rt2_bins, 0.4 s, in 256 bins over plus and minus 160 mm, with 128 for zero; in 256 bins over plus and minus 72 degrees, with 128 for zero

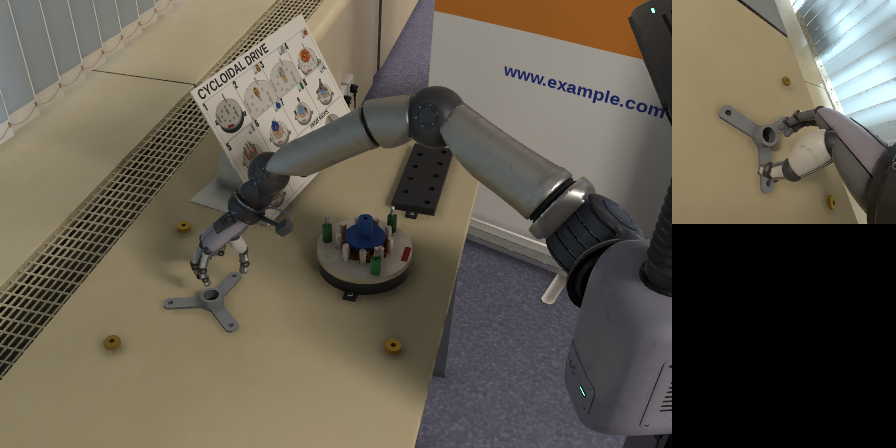R 602 -373 57, -1 0 -100, 96 29 -1, 52, tips 12 7 105, 20 71 106, 6 72 105, -8 34 55. Base. Camera 464 594 903, -5 -79 -61, -100 6 0

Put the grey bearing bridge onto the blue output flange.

0 141 135 123 128 128 120 90 128 128 128 128 128 128 128 128 128 128 128 128 128 128 128
